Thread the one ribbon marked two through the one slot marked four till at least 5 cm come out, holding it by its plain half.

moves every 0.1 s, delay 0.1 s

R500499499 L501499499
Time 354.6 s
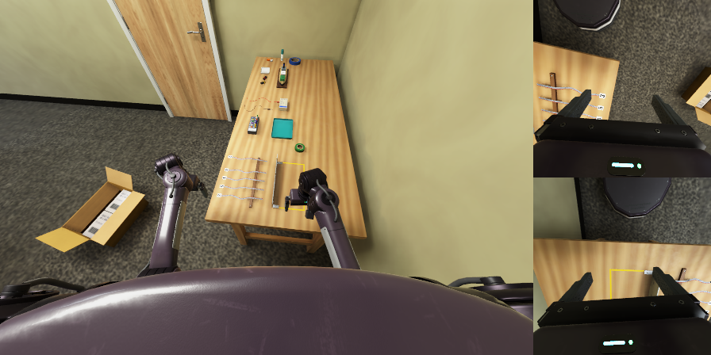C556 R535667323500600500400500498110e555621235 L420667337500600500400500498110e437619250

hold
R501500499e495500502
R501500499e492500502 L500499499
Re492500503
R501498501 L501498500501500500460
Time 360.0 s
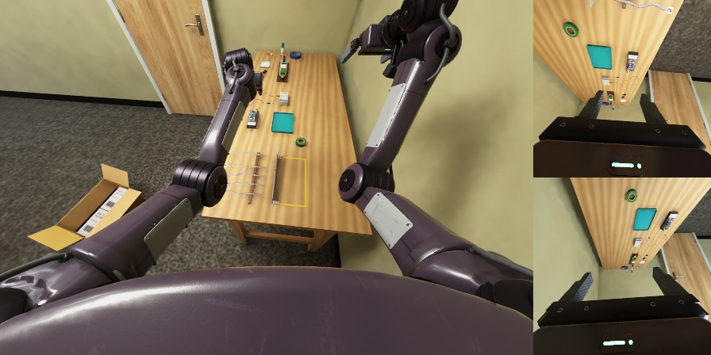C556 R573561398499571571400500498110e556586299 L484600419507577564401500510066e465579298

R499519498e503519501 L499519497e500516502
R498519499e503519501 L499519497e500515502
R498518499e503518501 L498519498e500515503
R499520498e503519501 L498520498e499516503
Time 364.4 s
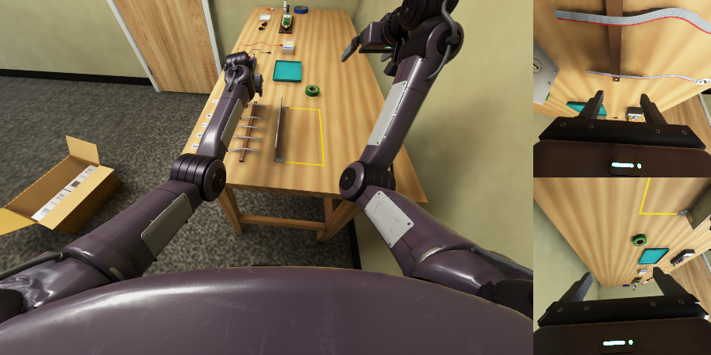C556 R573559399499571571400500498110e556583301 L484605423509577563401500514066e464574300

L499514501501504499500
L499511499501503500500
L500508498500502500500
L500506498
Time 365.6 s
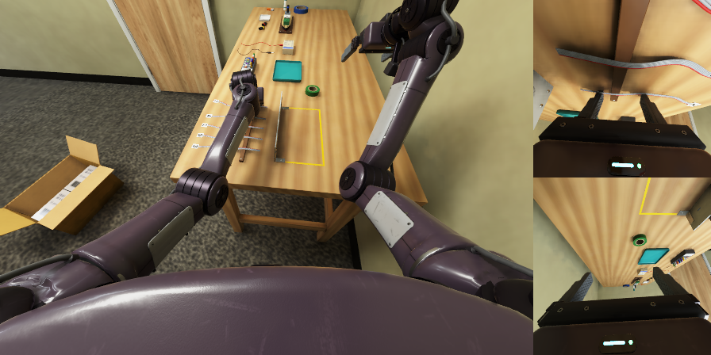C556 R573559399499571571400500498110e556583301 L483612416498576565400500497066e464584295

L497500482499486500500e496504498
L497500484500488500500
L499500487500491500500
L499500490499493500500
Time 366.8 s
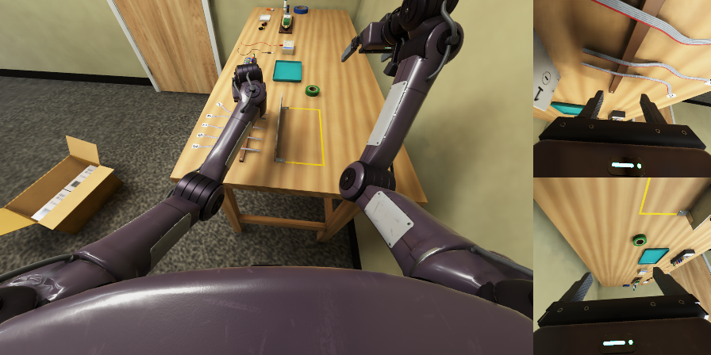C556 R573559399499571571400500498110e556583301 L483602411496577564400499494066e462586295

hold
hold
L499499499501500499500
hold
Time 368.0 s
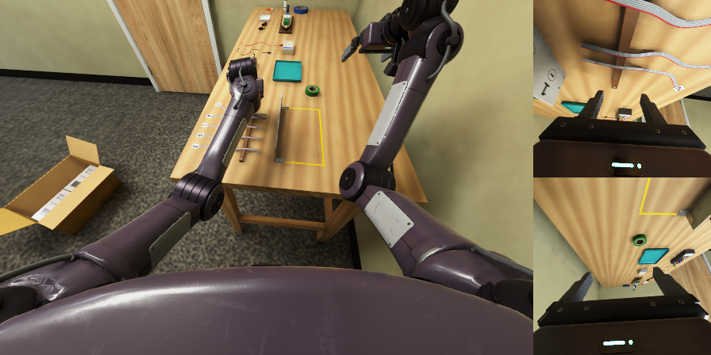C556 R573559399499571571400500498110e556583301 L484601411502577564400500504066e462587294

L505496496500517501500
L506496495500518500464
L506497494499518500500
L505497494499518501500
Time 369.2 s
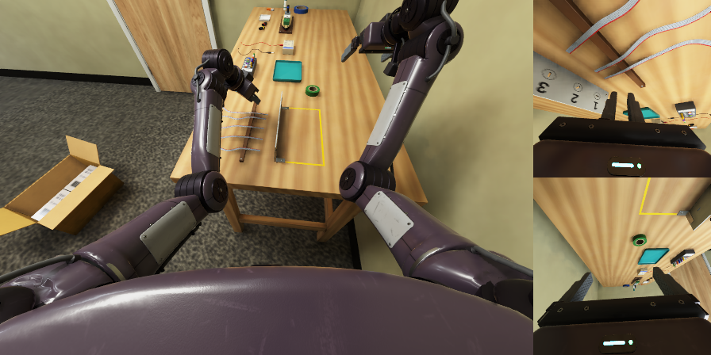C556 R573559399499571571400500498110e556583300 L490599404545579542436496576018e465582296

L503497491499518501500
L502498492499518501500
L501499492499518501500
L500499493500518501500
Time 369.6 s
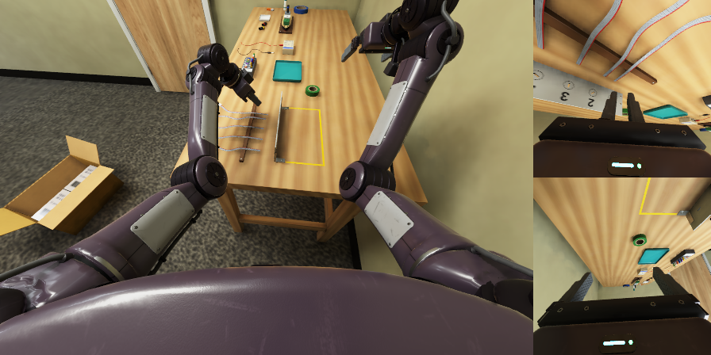C556 R573559399499571571400500498110e556583301 L491598401553580527459496591018e463575300

L500498494500518501500
L500498494499515501500
L500498495499511500500
L499499496500506500500
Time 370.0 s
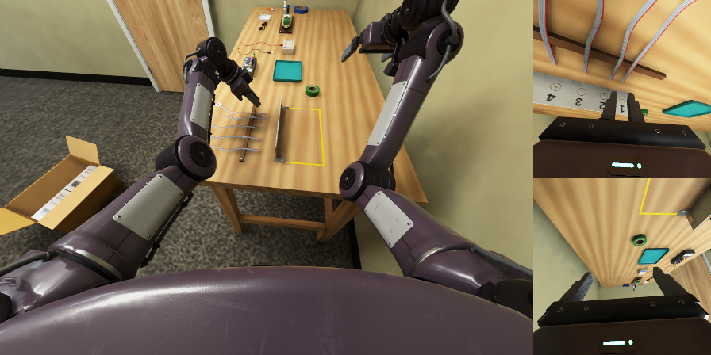C556 R573559399499571571400500498110e556583300 L492598399557581513481497598018e458566304

hold
hold
L500499498
hold
hold
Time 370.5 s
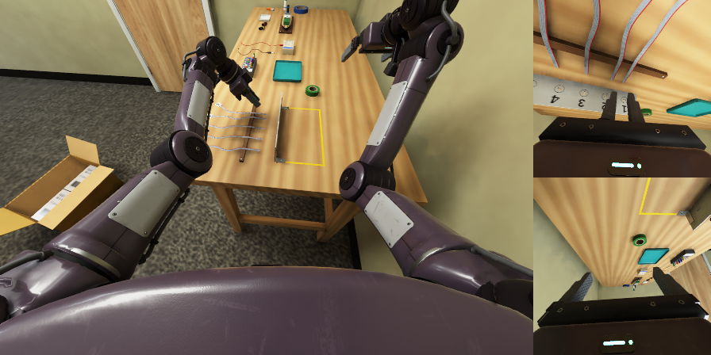C556 R573559399499571571400500498110e556583300 L492598399557581513483497598018e458565305

hold
hold
hold
L500499498
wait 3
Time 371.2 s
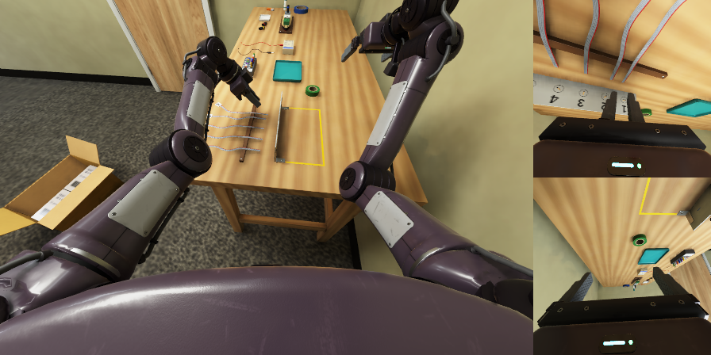C556 R573559399499571571400500498110e556583300 L492598399557581513483497598018e457565305

L502504499500499500500
L505510501499498500500
L507516503498498500500
L508519504498497500500
L506518502498496500500
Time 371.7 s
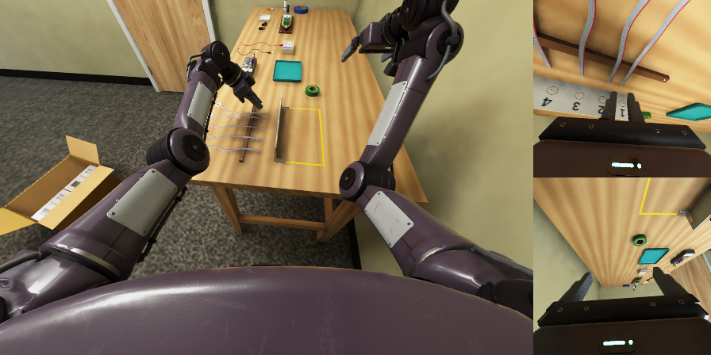C556 R573559399499571571400500498110e556583300 L495603401557581512480499598018e455563306

L503514500499496500500
L501510498499497500500
L501508497499498500500
L500505497
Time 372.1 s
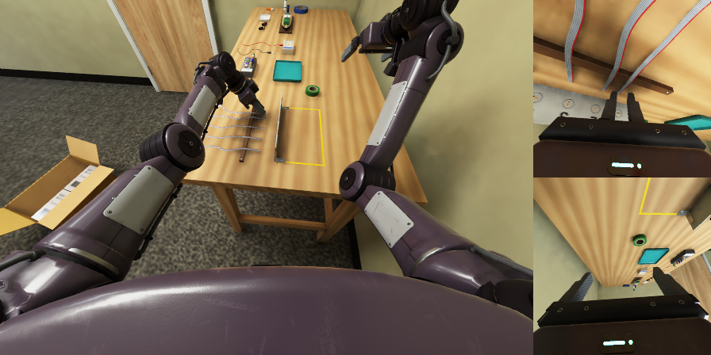C556 R573559399499571571400500498110e556583300 L496610403556582513475502597018e454561306

L500503496
L499501496e501499500
hold
hold
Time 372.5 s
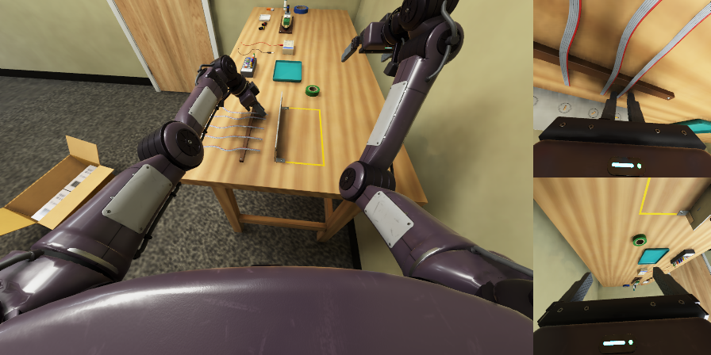C556 R573560399499571571400500498110e556583300 L496612403556582513475502597018e455562306

hold
hold
hold
L499498494
L499498493
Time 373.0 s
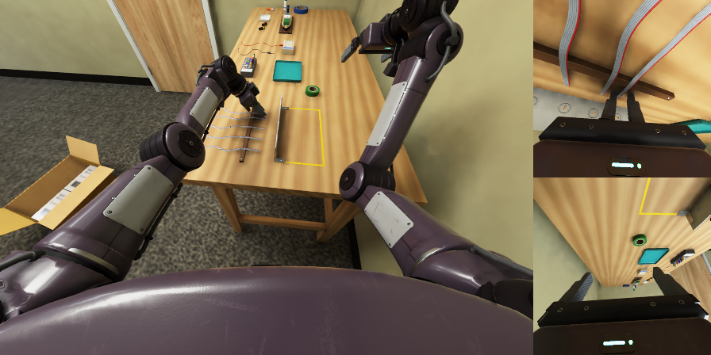C556 R573560399499571571400500498110e556583300 L497612403556582513475502597018e455563306

hold
hold
hold
L499498497500500500497
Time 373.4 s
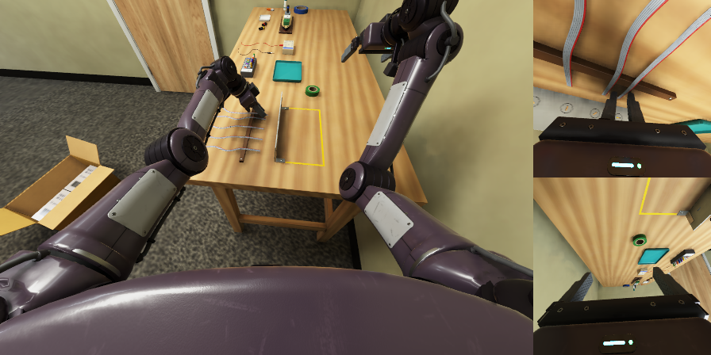C556 R573560399499571571400500498110e556583300 L497612402556582513475502597018e456564305

L499498496500500500496
hold
L499500496500500500497
hold
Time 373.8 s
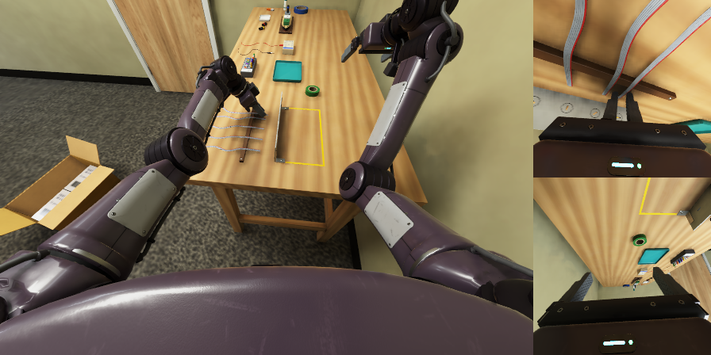C556 R573560399499571571400500498110e556583300 L497612402556582513475502597011e455564305

L499498496500500500497
hold
hold
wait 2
R499498499 L499498496
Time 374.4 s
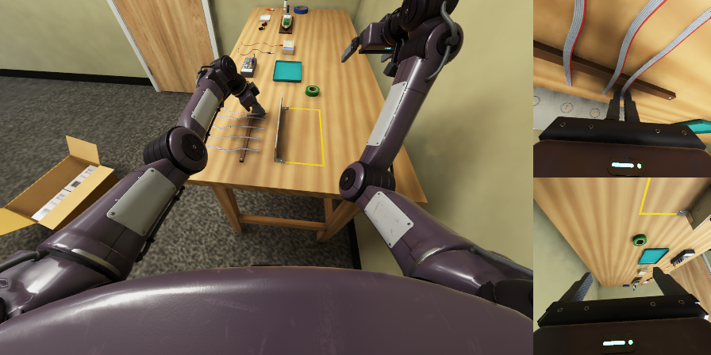C556 R573560399499571571400500498110e556583300 L497612402556582513475502597007e455564305

R499495499e503496501 L499495496e497492502
R499490498e503491500 L499490496e497487502
R499485498e502486500 L499485496e497482501
R499482498e503482500 L499481496e498479501
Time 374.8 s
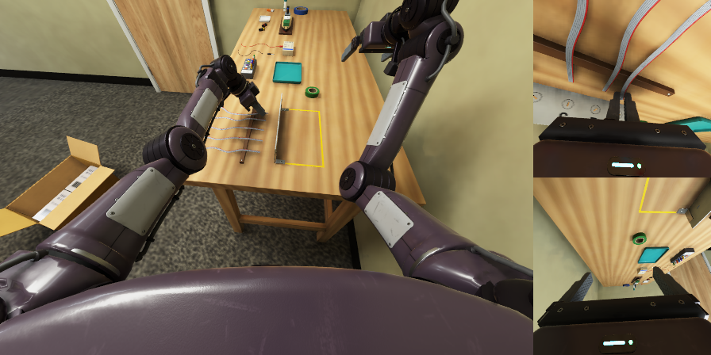C557 R573559398499571571400500498110e556583300 L497611402556582513475502597007e455564305

R499478499e503478501 L499478496e498477501
R499499499e503498499 L499499496e497493501
Re503509500 Le497505501
hold
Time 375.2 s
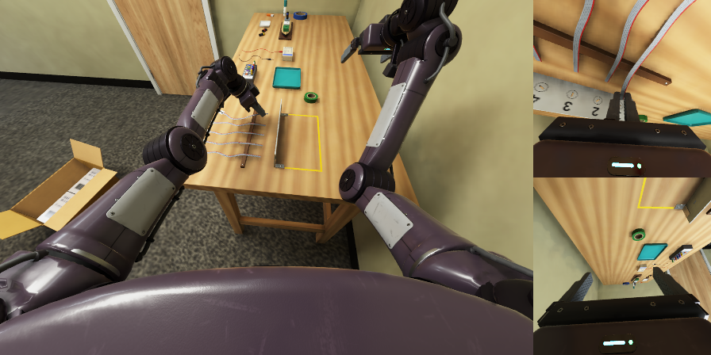C556 R572560399499571570400500498110e556584300 L497613402556582513475502597007e455564306

R500496499
hold
hold
R495488507507499501500
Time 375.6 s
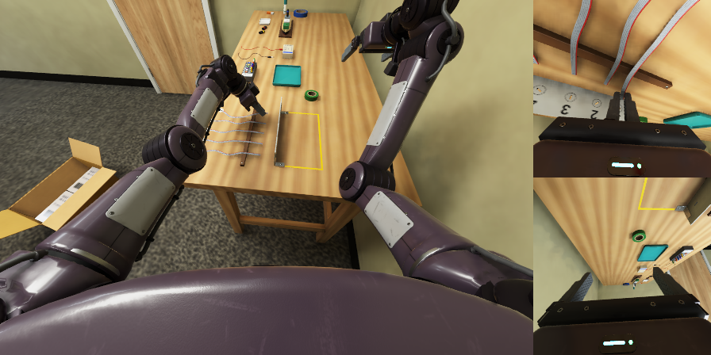C556 R573559398499571571400500498110e556583300 L497611403556582513475502597007e455563306

R492477516514497503500
R491473518517497504500
R491474516517497503500
R494483509511498501500
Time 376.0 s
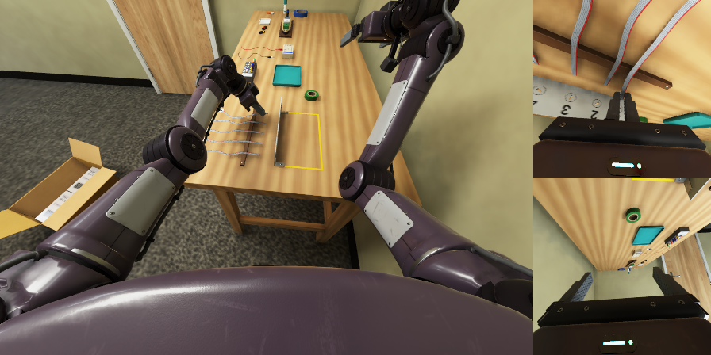C556 R569549406492553585400496494110e556583300 L497612402556582513475502597007e455563306

hold
R499499499
hold
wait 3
R500499500
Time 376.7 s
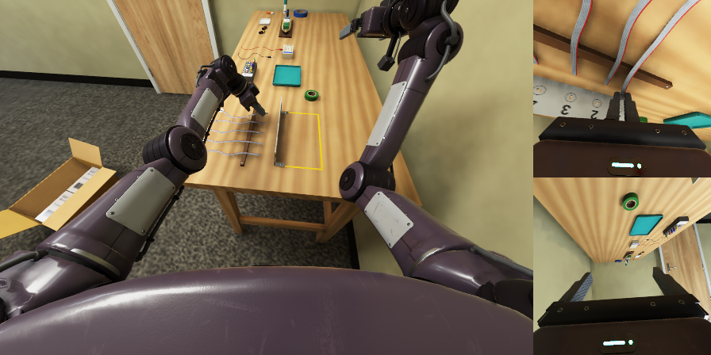C556 R569548407492550586400496493110e556584300 L497611402556582513475502597007e455563306

hold
hold
hold
R499498498 L499498496
R499495498e502496500 L499495496e498493501
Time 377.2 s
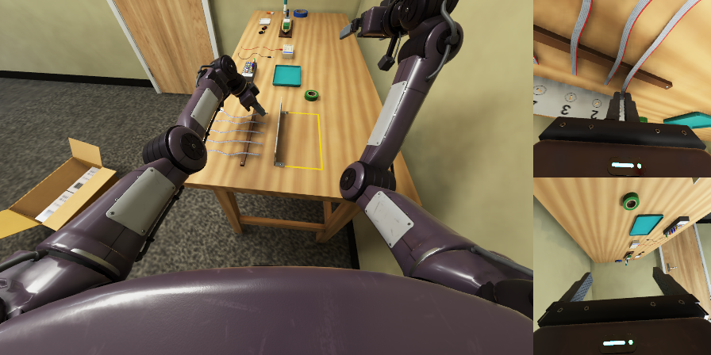C556 R569548407492550586400496493110e557583300 L497611402556582513475502597007e455563306

R499491498e502491500 L499490496e498489501
R499486498e503486500 L499486495e497484501
R499482498e503482500 L499482495e497479501
R499478499e503478501 L499478496e498475501
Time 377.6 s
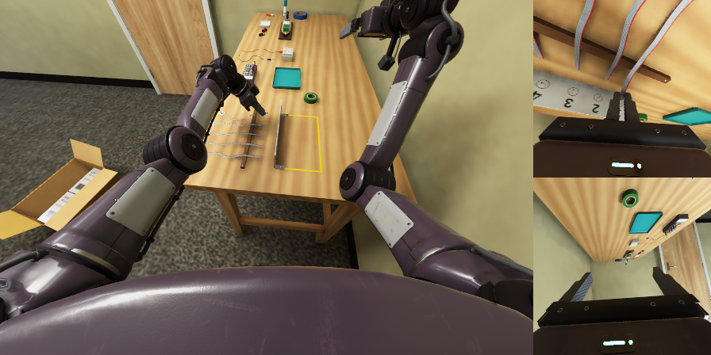C556 R569548407492550586400496493110e557583300 L496611402556582513475502597007e455564305

R499474499e502476502 L499474496e498474501
R499473499e502475502 L499473496e498475501
R499475498e503476502 L499474496e498475501
R499477498e503478501 L500477495e498476501
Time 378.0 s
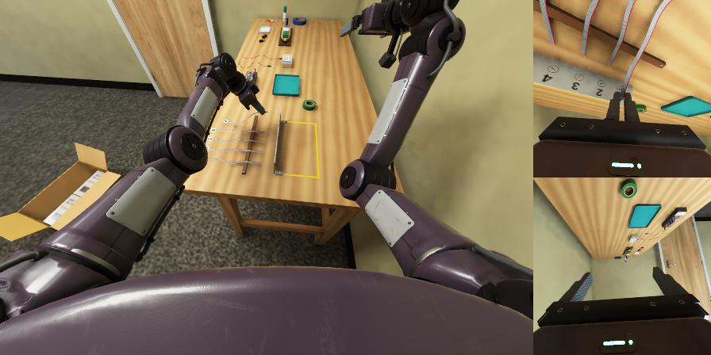C556 R569546407492550586400496493110e557582301 L496610402556582513475502597007e456563305

R500478498e503478501 L499478496e497475501
R499478499e502478501 L499478496e497475502
R499479499e502479500 L499479496e497476501
R499479498e503479500 L499479496e497476501
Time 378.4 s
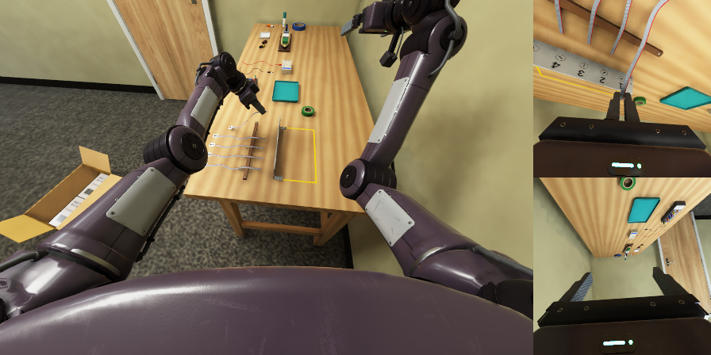C556 R569546407492550586400496493110e556582301 L496610402556582513475502597007e456563305

R499480498e503480500 L499479496e497476501
R500480498e503480500 L499479495e497476501
R499479499e503479500 L499479495e497475501
R499477499e503477501 L499478496e497474502
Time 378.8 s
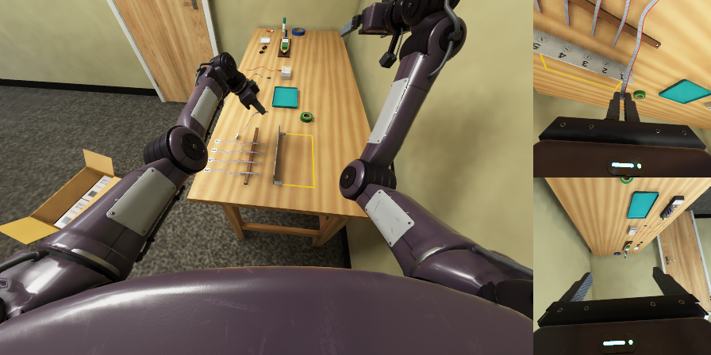C556 R569546407492550586400496493110e556582301 L497610402556582513475502597007e456564305

R499478498e503478501 L499477496e497475502
R499479498e503480500 L499479495e497476501
R499478498e503479500 L499478495e497476501
R499479498e503478501 L499478496e497475501
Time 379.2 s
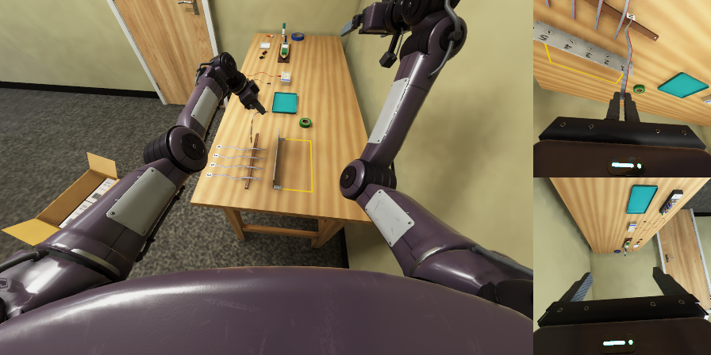C556 R569546407492550586400496493110e556582301 L497610402556582513475502597007e456564305

R499480498e503480500 L499480496e497476502
R499481499e503480500 L499481495e497477501
R499480499e503479500 L499479495e497476501
R499478498e503478501 L499478495e497475502
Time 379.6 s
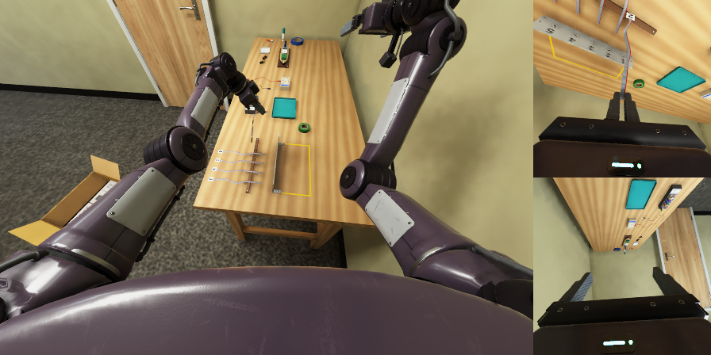C556 R569546407492550586400496493110e556582301 L497610402556582513475502597007e456564305

R499479498e503479500 L499479495e497475502
R499483498e503481499 L498483495e496475502
R499488498e503486498 L499488495e496479502
R499493498 L499494495
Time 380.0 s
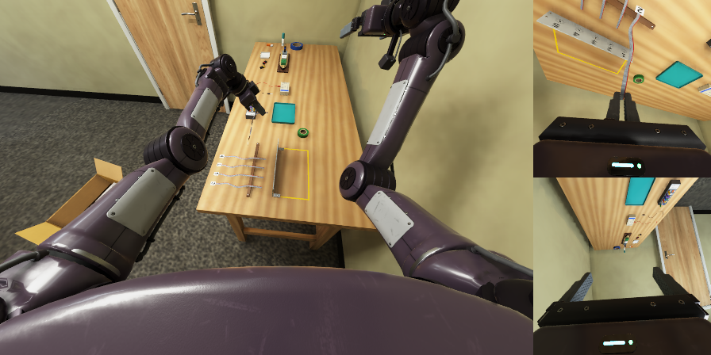C556 R569548407492550586400496493110e556584300 L497611402556582513475502597007e455564305

hold
hold
R499498499 L499497496
hold
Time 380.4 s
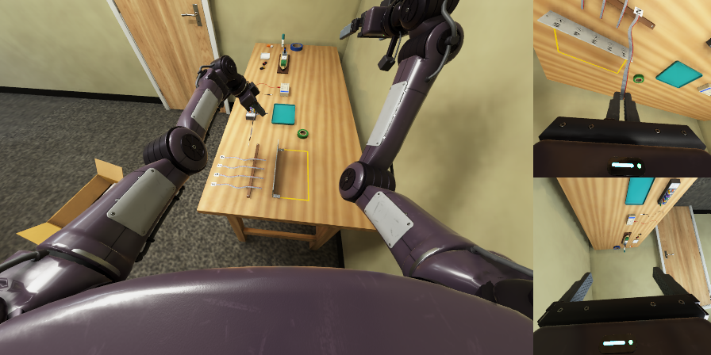C557 R569548407492550586400496493110e556583300 L497611402556582513475502597007e455564305

hold
hold
hold
hold
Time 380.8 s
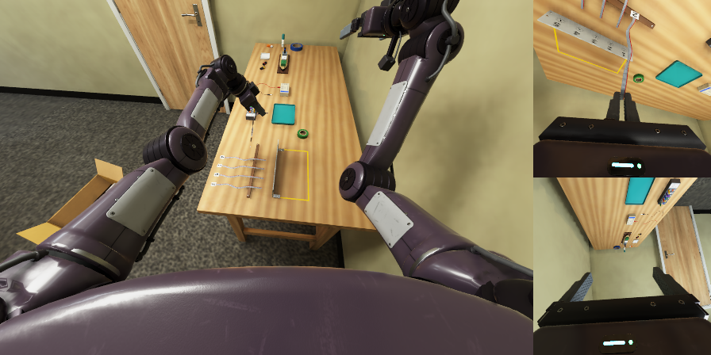C556 R569548407492550586400496493110e556583300 L497611402556582513475502597007e455564305

hold
hold
hold
hold
hold
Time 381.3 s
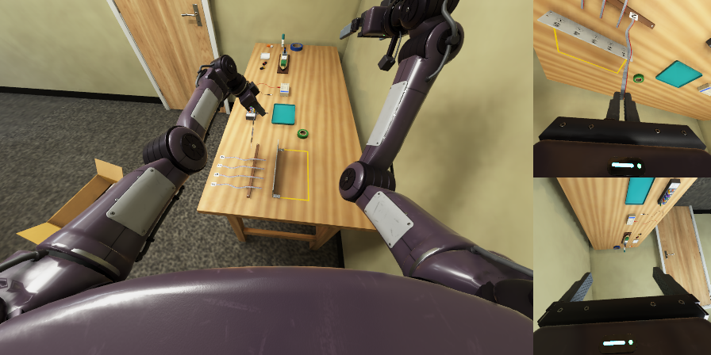C556 R569548407492550586400496493110e556583300 L497611402556582513475502597007e455564305

Le491488504
Le487482506
Le487480505
Le489480504
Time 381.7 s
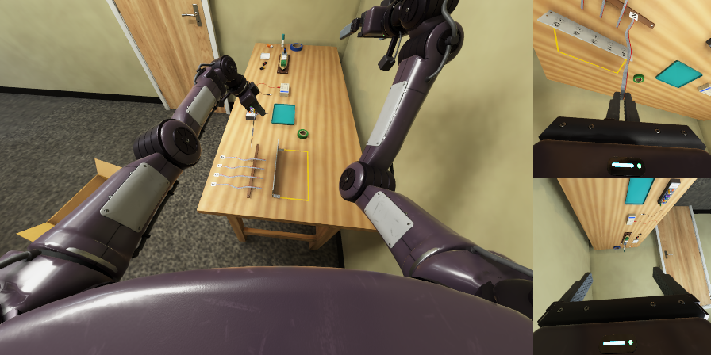C556 R569548407492550586400496493110e556583300 L497612403555582513475502597007e451558307

L494498494502501500500
L485501491506503500500
L476504488510505499500e482516499
L467506484513507498500e479530495
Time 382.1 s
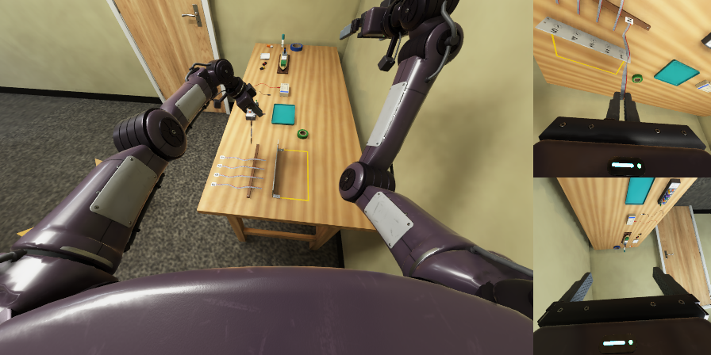C556 R569548407492550586400496493110e556584300 L491613401556581517479494598007e444558307

L461509480514509498500e477542489
L457512476515510498500
L463512477513508498500
L478508482508505499500
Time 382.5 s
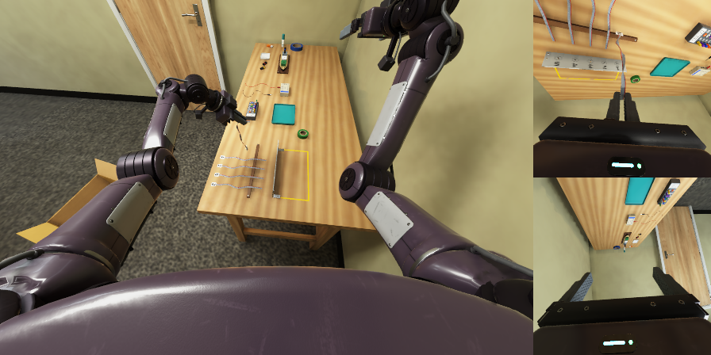C556 R569548407492550586400496493110e557583300 L475618393561575527490474596007e436578300

L490505487505503499500
L494504489504503499500
L490502492505502500500e487507494
L490502491504502500500e471502492
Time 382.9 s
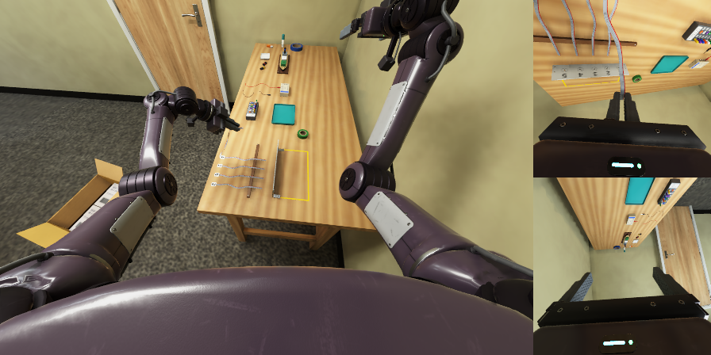C556 R569548407492550586400496493110e556583300 L470620389562572530494467594007e432585296

L492506487503503500500e469501491
L493508485503503499500e479506490
L502513479508505499500e484521479
L514522470512507499500e482532466
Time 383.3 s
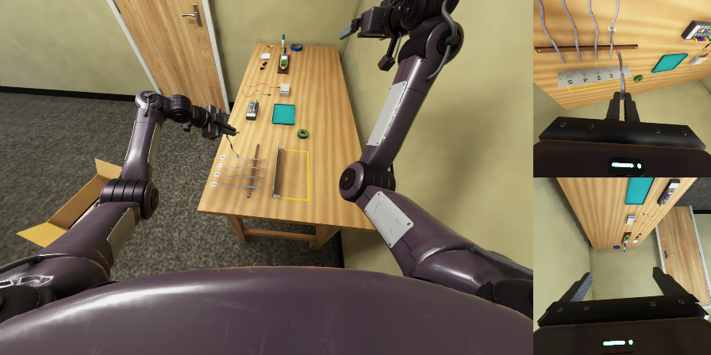C556 R569548407492550586400496493110e557583300 L468624383564570532499459591007e422591289

L528528470514508499500e487530465
L537529478513508498500
L540531485510506498500
L538535488507504499500
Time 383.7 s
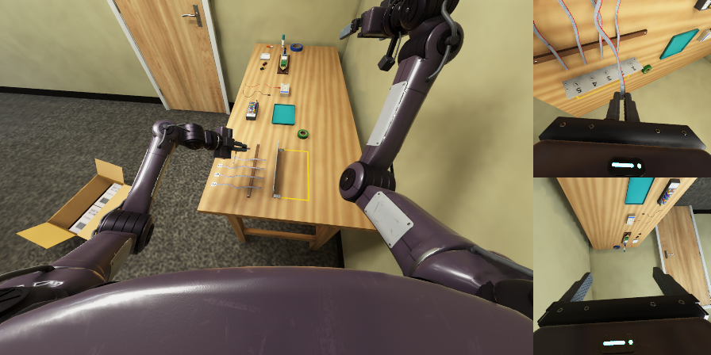C556 R569548407492550586400496493110e557584301 L482637374569562536507444582007e420603276

L530540487
L521544486
L513545485
L507542484
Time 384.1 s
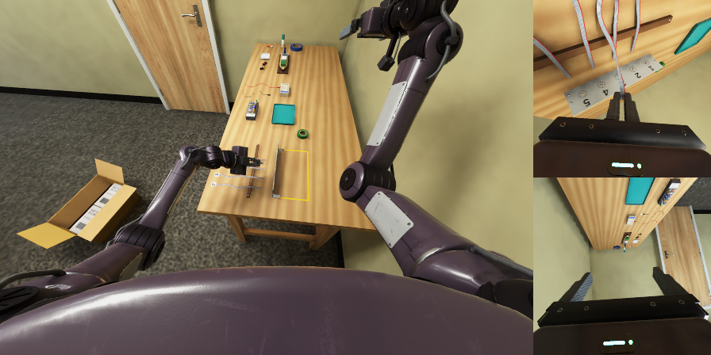C556 R569548407492550586400496493110e557583300 L493656368570561537509441580007e425609270

L507535486
L509526491
L511516495
L511510497
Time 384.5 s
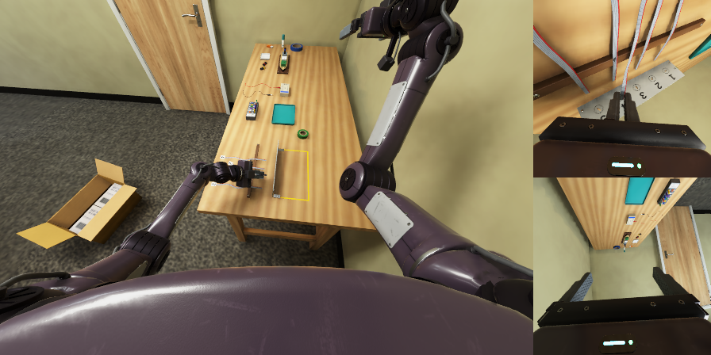C556 R569548407492550586400496493110e557584300 L497669365570561537509441580007e428611268

L510505499
L508502499
L506501499
L504500500
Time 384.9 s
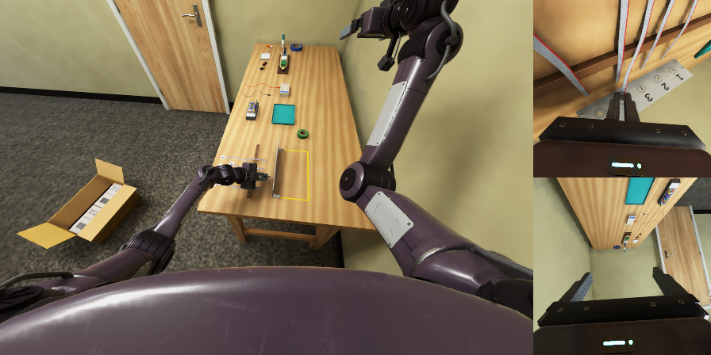C556 R569548407492550586400496493110e557583300 L500671364570561537509441580007e430611268

L502499500
hold
hold
L500499498
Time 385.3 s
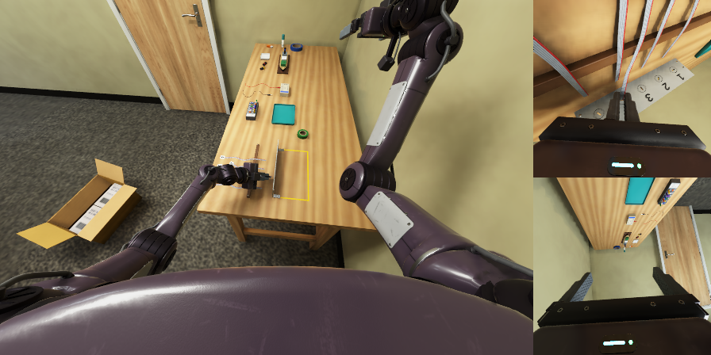C556 R569548407492550586400496493110e557583300 L501671365570561537509441580007e431611269

hold
L500499499
L500500501
hold
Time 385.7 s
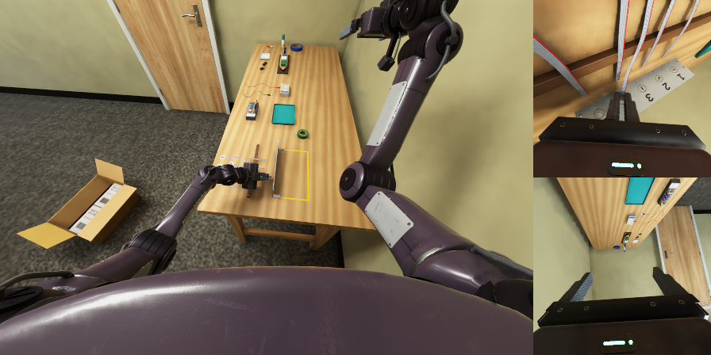C556 R569548407492550586400496493110e557584300 L501671365570561537509441580007e431611269

L500499500
hold
hold
L500499498
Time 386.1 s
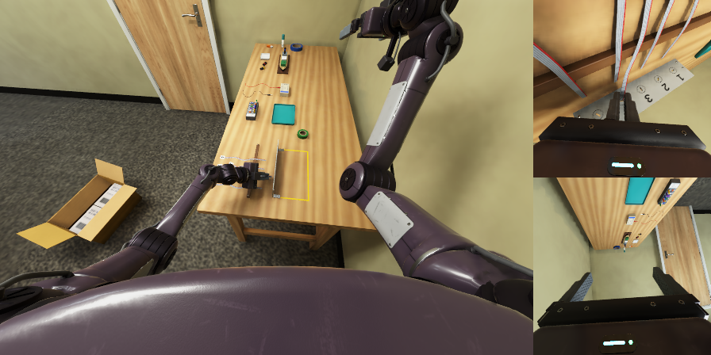C556 R569548407492550586400496493110e557583300 L501671365570561537509441580007e431610269

L502499498
L505499498
L507499498
L507499499
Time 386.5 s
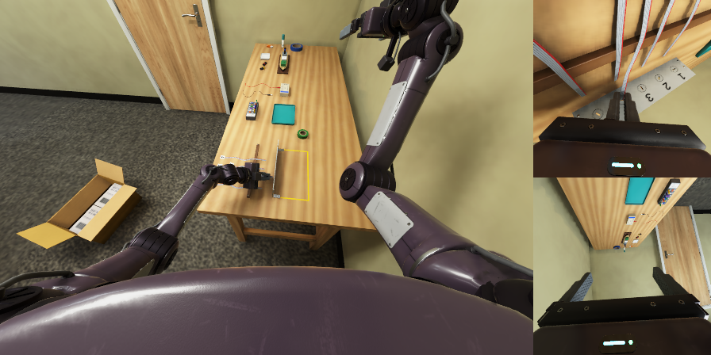C556 R569548407492550586400496493110e557583300 L503671365570561537509441580007e432611269

L505500499
L504500499
L504499499
hold
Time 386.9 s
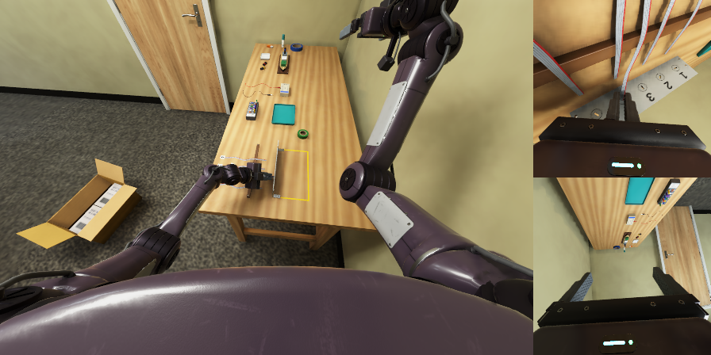C556 R569548407492550586400496493110e557583300 L505671365570561537508441581007e433611270

hold
hold
hold
L501499498
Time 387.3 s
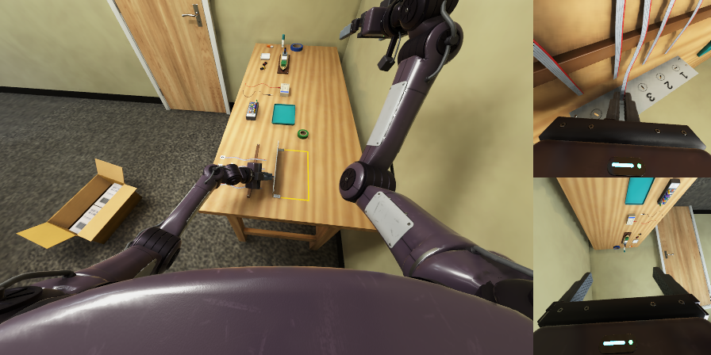C556 R569548407492550586400496493110e557583300 L505671365570561537509441581007e433611270

L500499498
hold
L500500499
hold
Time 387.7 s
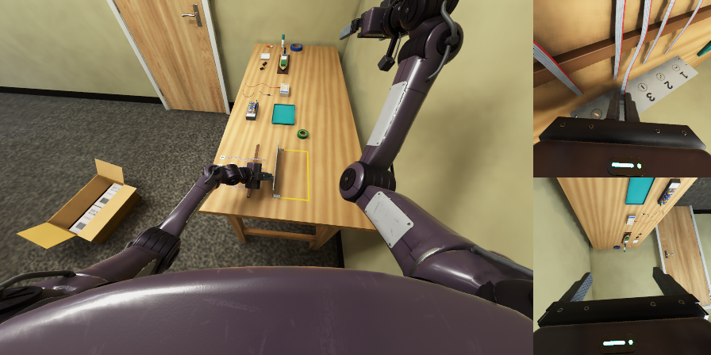C556 R569548407492550586400496493110e557584300 L505671365570561537509441580007e433611270

hold
hold
L499499499498500500500
L498499499496500501500
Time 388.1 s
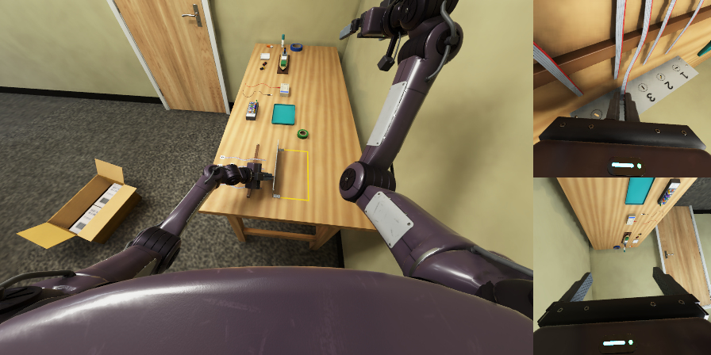C556 R569548407492550586400496493110e557583300 L505672365570562536509442581007e433610270

L497499499496500501500
L497499499496500500500
hold
hold
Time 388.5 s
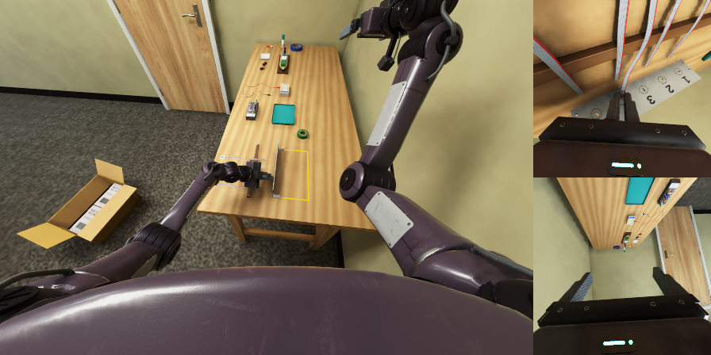C556 R569548407492550586400496493110e557583300 L504672365570564533509447584007e433609272

hold
hold
hold
L499499499
